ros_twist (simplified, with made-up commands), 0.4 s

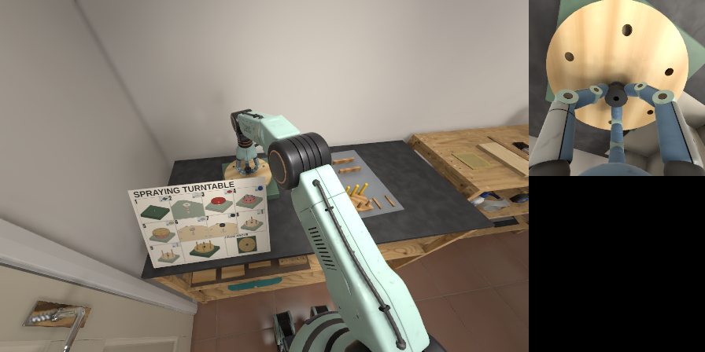R 629 193 101, 1 0 -100, -100 -2 -1, 27, tips 0 -22 146, 18 10 146, -19 11 146. Base. Camera 51 199 692, 66 -10 -74, -14 -99 0

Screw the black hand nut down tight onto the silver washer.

twist: {linear: {x: 0.000, y: 0.001, z: -0.006}, angular: {x: 0.00, y: 0.00, z: -0.52}}
gripper: {position: 0.012}
thumb: {thumb_x: 0.000, thumb_y: 0.014, thumb_z: -0.007}
index: {index_x: -0.015, index_y: -0.010, index_z: -0.008}
middle: {middle_x: 0.016, middle_y: -0.008, middle_z: -0.012}
cmd_vel: {linear: {x: 0.000, y: 0.000}, angular: {z: 0.000}}
